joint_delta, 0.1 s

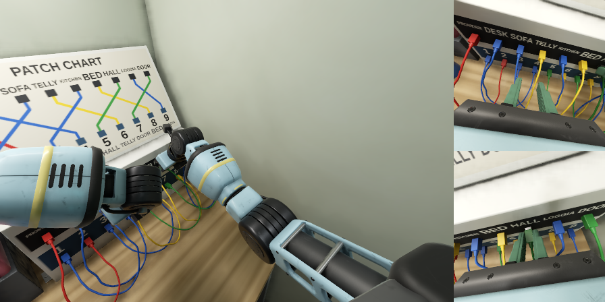R joints 74 -7 -18 52 21 -68 -12, 726 -28 175, 56 36 -75, 53 -85 0, 15. L joints 124 9 -122 96 -112 81 -56, 552 94 192, 56 37 -75, 53 -84 -2, 32. Torso joints 483. Base. Head -22 34. Camera 139 -33 604, 77 -31 -56, -37 -93 0

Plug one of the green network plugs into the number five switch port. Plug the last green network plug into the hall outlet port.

R507497500485500510498485 L499500500498500499498500 B500500500
